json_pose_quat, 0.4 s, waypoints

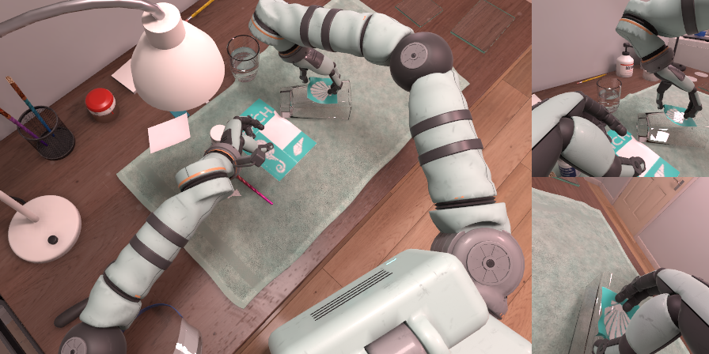R 567 -410 843, 2 -6 -100, -91 -42 1, 48, tips 13 12 104, 18 74 105, 3 72 105. L 527 -204 915, -28 -69 -67, -93 37 0, 18, tips 13 -18 104, 13 -61 105, 5 -36 62. Camera 236 84 1658, 28 -29 -92, -71 -71 0
{"right": {"position": [0.567, -0.410, 0.843], "rotation": [0.020, 0.843, -0.537, 0.022], "gripper": 0.048, "thumb": [0.013, 0.012, 0.104], "index": [0.018, 0.074, 0.105], "middle": [0.003, 0.072, 0.105]}, "left": {"position": [0.527, -0.204, 0.915], "rotation": [0.336, 0.510, -0.758, 0.229], "gripper": 0.018, "thumb": [0.013, -0.018, 0.104], "index": [0.013, -0.061, 0.105], "middle": [0.005, -0.036, 0.062]}}

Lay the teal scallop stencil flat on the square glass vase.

{"right": {"position": [0.572, -0.401, 0.835], "rotation": [0.010, 0.871, -0.490, 0.016], "gripper": 0.034, "thumb": [0.013, 0.013, 0.104], "index": [0.017, 0.068, 0.105], "middle": [0.003, 0.068, 0.105]}, "left": {"position": [0.528, -0.205, 0.915], "rotation": [0.337, 0.511, -0.758, 0.228], "thumb": [0.013, -0.018, 0.105], "index": [0.013, -0.060, 0.106], "middle": [0.005, -0.037, 0.062]}}
